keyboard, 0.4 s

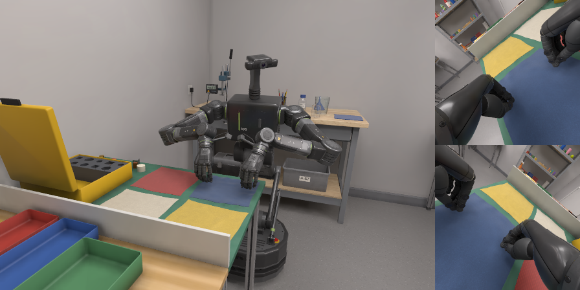R -27 489 1106, 9 99 -6, -16 -4 -99, 0, tips 14 53 121, 23 50 125, 4 50 126, -12 51 122, -28 53 110. L 124 489 1055, -11 99 1, 48 4 88, 0, tips 14 -43 123, 23 -51 126, 3 -50 125, -12 -51 122, -27 -53 109. Base. Camera 1307, 1 29 96, 100 -2 0

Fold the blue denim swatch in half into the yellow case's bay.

R> f1 s1 i1 e1 j1 thumb -2 -2 -1 index 1 2 1 middle -2 2 0 ring 0 2 0 little 0 2 0 L> f1 s2 l2 thumb 0 4 1 index 1 -5 1 middle -1 -2 0 ring 0 -2 0 little 0 -2 0
